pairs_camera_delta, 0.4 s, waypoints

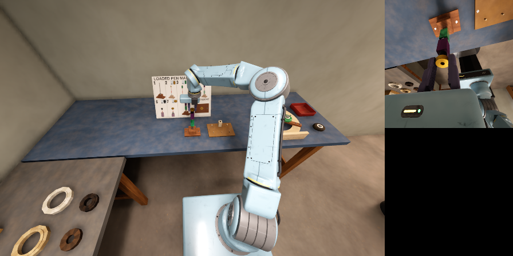R 11 -111 741, 1 68 73, 100 -1 0, 23. Camera 1508, 0 -67 -74

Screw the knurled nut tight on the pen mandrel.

position x=-1 y=+3 z=-1 rotation rx=+0.0 ry=+7.3 rz=+8.0 grip=-23
